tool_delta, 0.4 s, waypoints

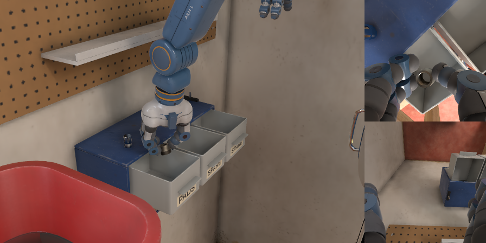R 265 164 1083, 0 100 0, -54 0 -84, 115, tips 0 -72 116, 15 70 117, -15 70 117. L -37 407 762, -11 98 20, 95 4 30, 15, tips 0 20 115, 15 -16 116, -15 -20 118. Camera 1357, 0 43 91, 100 -1 0

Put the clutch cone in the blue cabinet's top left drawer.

R499501500 L468503567499499500497t500498499i500499500m501504498
